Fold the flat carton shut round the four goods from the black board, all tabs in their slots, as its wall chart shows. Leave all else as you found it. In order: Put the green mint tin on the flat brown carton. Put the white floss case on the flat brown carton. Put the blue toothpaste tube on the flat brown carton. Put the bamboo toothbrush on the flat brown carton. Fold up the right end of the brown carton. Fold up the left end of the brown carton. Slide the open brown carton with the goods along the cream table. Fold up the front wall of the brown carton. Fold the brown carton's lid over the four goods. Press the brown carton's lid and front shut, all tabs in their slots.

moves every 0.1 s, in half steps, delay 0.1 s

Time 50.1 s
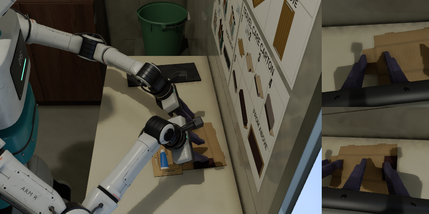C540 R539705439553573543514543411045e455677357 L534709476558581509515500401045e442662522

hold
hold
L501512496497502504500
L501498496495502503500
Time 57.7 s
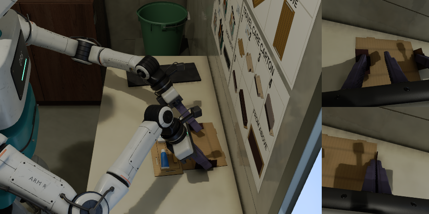C540 R542707427557582508514500401002e464669360 L536705465563573473513456411045e435669527

L499504504508500503500
R500502500500498502540 L498492510515500505500
R500502500500500502540 L498486524525500506500
R500502500500500500540 L497486532534502506500
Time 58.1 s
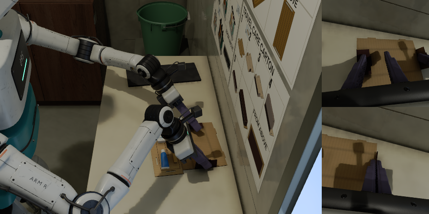C540 R542707427557582508514500401002e464669360 L536703468560578481514467407045e438666526

R500502500500500500540 L496500536535500506500
R500502500500500500540 L494514535534500506500
R500500500500500500522 L495522532532500503500
R500500500 L498526526528500503500
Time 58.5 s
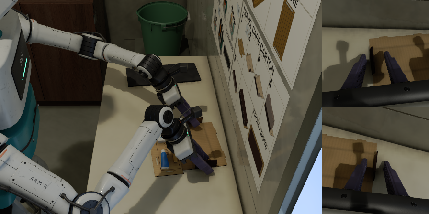C540 R542708427557582508514500401042e464669360 L535705474558582500514490402045e441662525

L500516512516500503500
L500504502
hold
L500500500500500500460
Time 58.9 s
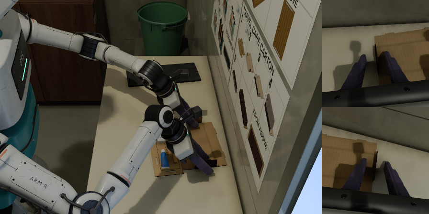C540 R542708427557582508514500401045e464669360 L535708477556582508514500401045e442661523

L500502500500500500460
L500500500500500500460
hold
L500500500500500500461
